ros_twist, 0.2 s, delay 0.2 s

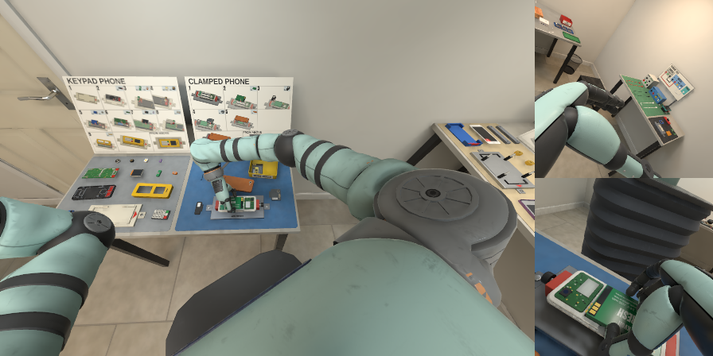R 378 -100 887, -23 -35 -91, -89 46 5, 26, tips 14 14 91, 13 66 92, 5 38 52. L 354 491 1366, 74 66 -17, 68 -70 21, 81, tips 13 10 103, 18 -89 104, 3 -89 105. Base. Head -31 53. Camera 78 -37 1459, 48 -31 -82, -51 -86 2

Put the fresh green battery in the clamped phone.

right_twist: {linear: {x: -0.001, y: 0.000, z: -0.019}, angular: {x: 0.00, y: 0.00, z: 0.00}}
right_gripper: {position: 0.011}
right_thumb: {thumb_x: 0.002, thumb_y: 0.009, thumb_z: -0.004}
right_index: {index_x: 0.003, index_y: -0.014, index_z: -0.005}
right_middle: {middle_x: 0.000, middle_y: 0.000, middle_z: 0.000}
left_twist: {linear: {x: -0.002, y: 0.000, z: 0.000}, angular: {x: 0.00, y: 0.00, z: 0.00}}
left_gripper: {position: 0.081}
left_thumb: {thumb_x: 0.000, thumb_y: 0.000, thumb_z: 0.000}
left_index: {index_x: 0.000, index_y: 0.000, index_z: 0.000}
left_middle: {middle_x: 0.000, middle_y: 0.000, middle_z: 0.000}
cmd_vel: {linear: {x: 0.000, y: 0.000}, angular: {z: 0.00}}
head: {pan: 0.00, tilt: 0.00}
